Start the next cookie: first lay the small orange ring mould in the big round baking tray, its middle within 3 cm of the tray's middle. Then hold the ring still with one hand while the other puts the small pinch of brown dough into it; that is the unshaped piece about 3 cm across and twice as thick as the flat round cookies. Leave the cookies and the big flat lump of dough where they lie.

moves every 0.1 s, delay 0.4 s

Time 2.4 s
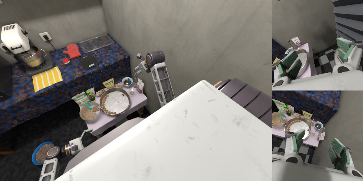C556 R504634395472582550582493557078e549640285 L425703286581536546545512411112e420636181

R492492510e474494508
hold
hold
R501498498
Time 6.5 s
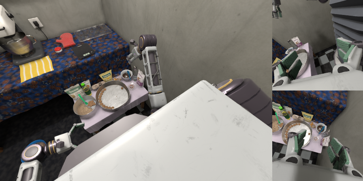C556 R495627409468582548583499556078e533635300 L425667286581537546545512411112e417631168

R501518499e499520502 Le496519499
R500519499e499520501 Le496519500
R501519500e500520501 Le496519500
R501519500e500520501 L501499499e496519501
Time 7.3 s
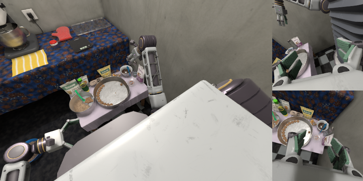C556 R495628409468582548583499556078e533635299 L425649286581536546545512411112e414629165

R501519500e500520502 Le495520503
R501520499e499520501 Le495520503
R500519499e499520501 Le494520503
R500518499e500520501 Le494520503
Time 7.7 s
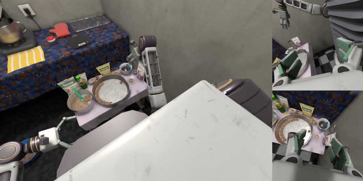C556 R495628409468582548583499556078e533635299 L425640286581537546545512411112e412628165

R501519499e500520502 Le494520504
R501519499e500520501 Le494520504
R501518500e499520502 Le493520505
R500517500e499520503 L501499499e493520505
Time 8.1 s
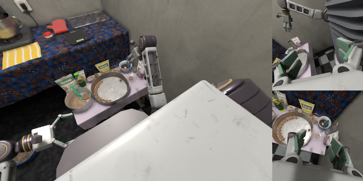C556 R495628409468582548583499556078e533636299 L425630286581537546545512411112e410628166

R500516499e499520503 Le493521506
R501515499e499519503 L501499499e493520506
R501514500e499517502 Le494517506
R501514500e500515501 Le494515505
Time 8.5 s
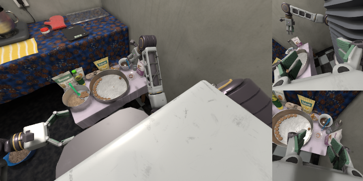C556 R495627409468582548583499556078e533636300 L425621286581537546545512411112e407628167

R500513499e500513500 Le495513505
R500512499e500512500 Le495512505
R500511499e500511501 Le495511505
R501510500e500510501 Le495510505
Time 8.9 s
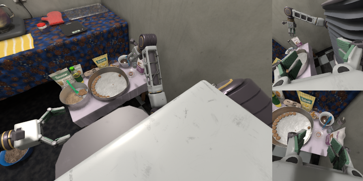C556 R495626409468582548583499556078e532635300 L425613286581536546545512411112e405626169

R501509500e500509501 Le496509504
R501507500e500508501 L501500499e497508504
R501506499e500507500 Le498507504
R500505499e499505500
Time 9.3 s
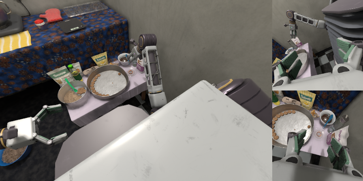C556 R495626409468582548583499556078e533635300 L425608286581536546545511411112e403626170

R500504499e499504500 L500499500
Re500503501
R501501500
hold
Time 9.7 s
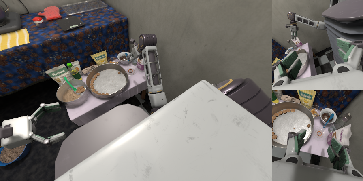C556 R495626409468582548583499556078e533635300 L425604286581536546545512411112e402626171

hold
hold
R500502499 L501502499
R500508499e499509500 L501508499e499509501
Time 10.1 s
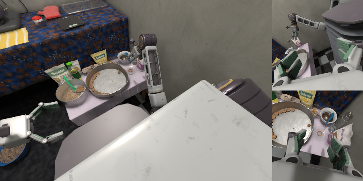C556 R495626409468582548583499556078e533635300 L425603286581536546545512411112e401625172

R501516499e499518501 L501516499e498518502
R501523500e500523501 L500523500e499523502
R500523500e500522500 L500523500e500522501
R500521499e500521500 L501522499e500521501
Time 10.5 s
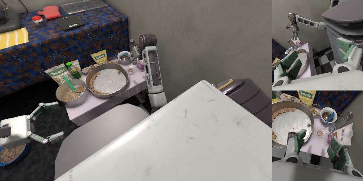C556 R495627409468582548583499556078e533635300 L425603286581536546545512411112e401625172

R501517499e499520502 L501518499e498521502
R501509500e499514504 L501509499e497516503
hold
hold
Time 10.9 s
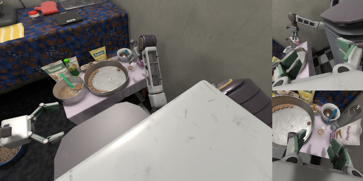C556 R495627409468582548583499556078e533634300 L425604286581536546545512411112e402624172

L500499500
hold
hold
R498507507501500501500e491499498
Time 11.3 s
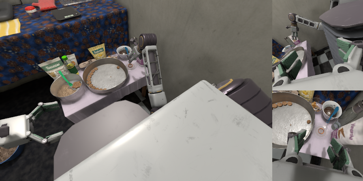C556 R495625409468582548583499556078e532635300 L425602286581536546545512411112e401625172

R496516516502500502492e480497496
R493525524503500503500e479496497
R491530530504500503488e489496502
R491533532505500503500
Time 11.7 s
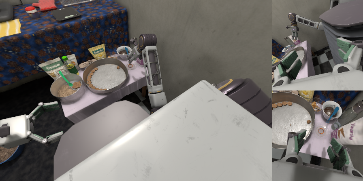C556 R494627410468582548583500556078e531635300 L425603286581536546545512411112e401625172

R492533532505500503493
R492534529504500503500 L501499499
R491535526503500502500
R491533520
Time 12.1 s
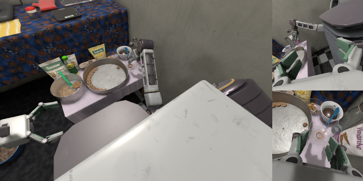C556 R491638420465578551583501556065e526634300 L425603286581536546545512411112e401625172

R492528515
R494523510e503498507
R497517507
R499508504
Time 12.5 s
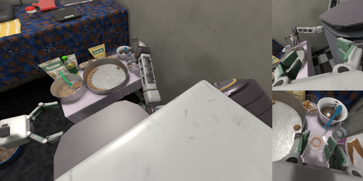C556 R487653432462575554582501557058e525632304 L425603286581536546545512411112e401625172

hold
hold
R500499499
hold
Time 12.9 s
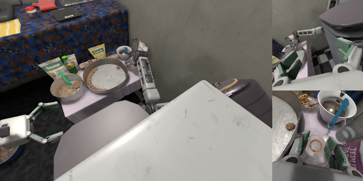C556 R485663437462575554582501557058e526631307 L425603286581536546545512411112e401625172

R500500500501500500500
R501500501501500500483
hold
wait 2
R501496498 L500499501
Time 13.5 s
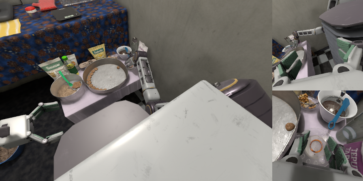C556 R484663437462574555582500557058e526631307 L425603286581536546545512411112e401625172

R503485494 L499502509499499501500
R505472489 L497505520498497501489
R506459485 L494508530498495501500
R505454482500498500500 L493510538497494502500
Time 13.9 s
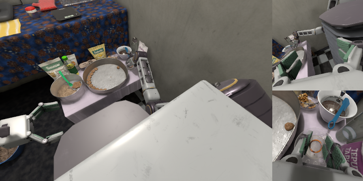C556 R485663437462574555582500557043e526631307 L425603286581536546545512411112e401625172

R494462479500492500500e502501497 L492512542496493502500
R481477478500486500500e503500500 L492512543496493502491e494503534
R472490480500482500500e502499503 L492512542496492503500e496503534
R469497481500480501500e501499506 L492512543496492503500
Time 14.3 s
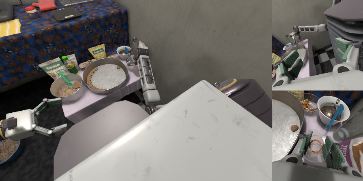C556 R486653433462574555583500556043e525632304 L424605294579538548548510413101e398626177

R468500482499480501500e500498507 L491512543496492502500
R469501483500480500500e499496509 L492511543497492502491
R468501483500480500500e499495509 L492511542497493503500
R469501482500480501500 L492512542496493503500
